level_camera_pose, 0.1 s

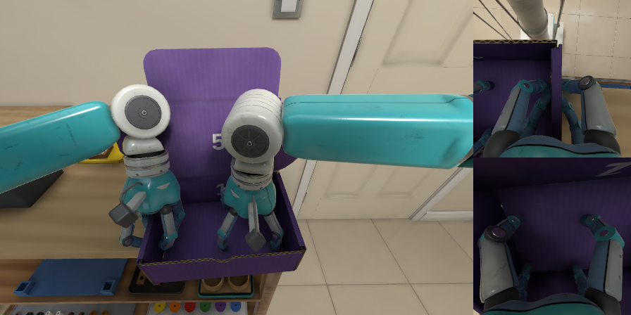R 22 335 204, 0 100 0, -71 0 70, 107, tips 0 -61 123, 60 0 123, 0 60 123, -60 0 123. L -128 320 160, 2 92 -40, -66 -29 -69, 12, tips 0 17 119, 8 0 118, 0 -8 117, -18 0 119. Base. Head 0 40. Camera 350, 0 64 76, 100 0 0
R505584301500600500429500570107t500500500i500500500m500500500r500500500 L468580290502592460434471431012t500500500i500500500m500500500r500500500 B500500500 E500500

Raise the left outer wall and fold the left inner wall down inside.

R507586301502600499429502571108i496500501r496500499 L467581290499591459436467430000t500494497i491500493m500509495r514500493
